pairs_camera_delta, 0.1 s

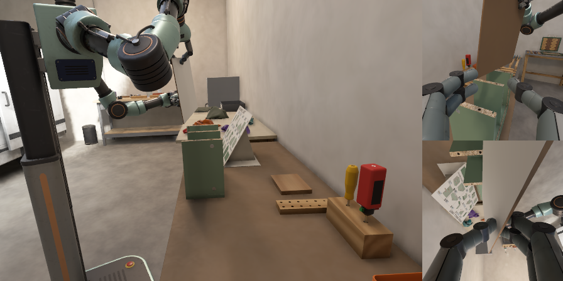R -112 -296 914, 1 58 82, -100 4 -2, 0, tips 0 -1 143, 12 13 145, -12 12 145. L -130 -195 1196, 38 22 -90, -92 15 -35, 41, tips 0 30 145, 12 -29 147, -12 -29 147. Base. Camera 458, -4 -97 -25

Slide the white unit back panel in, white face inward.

R: position x=+1 y=+0 z=+0 rotation rx=+0.1 ry=+0.0 rz=+0.0 thumb thumb_x=+0 thumb_y=+20 thumb_z=-13 index index_x=+0 index_y=-19 index_z=-9 middle middle_x=+0 middle_y=-22 middle_z=-12 | L: position x=+23 y=-10 z=-18 rotation rx=+2.2 ry=+6.3 rz=-0.9 grip=-1 thumb thumb_x=+0 thumb_y=+0 thumb_z=+0 index index_x=+0 index_y=+0 index_z=+0 middle middle_x=+0 middle_y=-1 middle_z=+0 | base forward=+0 left=+0 turn_left=+0.0
